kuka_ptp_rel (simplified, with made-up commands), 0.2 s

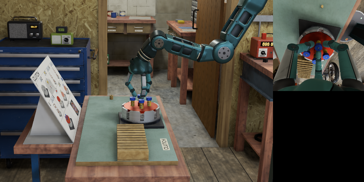R joints -8 22 86 -14 -71 -158, 562 43 123, -1 1 -100, -97 24 1, 28, tips 0 -22 152, 20 11 152, -19 11 152. Torso joints 839. Base. Camera 555 1655 597, 1 -96 -27, -100 -2 2

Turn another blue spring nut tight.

PTP_REL {A1 -0.09, A2 0.19, A3 -0.49, A4 -0.39, A5 0.09, A6 0.64}
GRIP(20.8)
SET_thumb({thumb_x 0.0, thumb_y 1.0, thumb_z 0.0})
SET_index({index_x -1.0, index_y -0.5, index_z 0.0})
SET_middle({middle_x 1.0, middle_y -0.5, middle_z 0.0})
